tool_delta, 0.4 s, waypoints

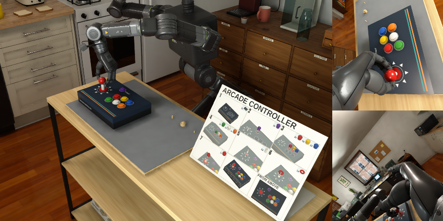R -247 441 1858, 14 3 -99, -98 -16 -14, 96, tips 15 -12 123, 21 106 124, 4 106 125, -13 107 122, -28 104 102. L -288 789 1501, -33 93 17, -83 -37 43, 26, tips 15 -24 124, 24 -66 126, 7 -65 125, -10 -40 63, -21 -39 57. Camera 909, 0 54 84, 100 0 0

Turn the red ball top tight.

R500500501500500500500 L502499500500460599485t501485496i499510497m500507497r500500496l500499497
